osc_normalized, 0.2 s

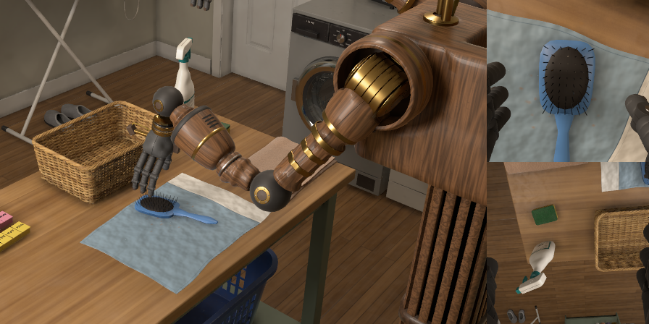R 673 32 505, 0 0 -100, 0 100 0, 126, tips 0 -75 145, 23 74 147, 0 74 147, -23 74 147. L 609 353 105, 18 4 -98, 26 -97 1, 108, tips 0 64 146, 23 -62 147, 0 -62 147, -23 -62 147. Camera -538 1539 1129, 51 -70 -51, -79 -61 5

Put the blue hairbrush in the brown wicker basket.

[0.000, 0.000, 0.000, 0.000, 0.000, 0.000, -1.00, 0.000, 0.000, 0.000, 0.000, 0.000, 0.000, 0.000, 0.000, 0.000, 0.000, 0.000, 0.000, 0.023, 0.003, -0.005, 0.000, 0.000, 0.000, -0.75, 0.000, 0.000, 0.000, 0.000, 0.000, 0.000, 0.000, 0.000, 0.000, 0.000, 0.000, 0.000]
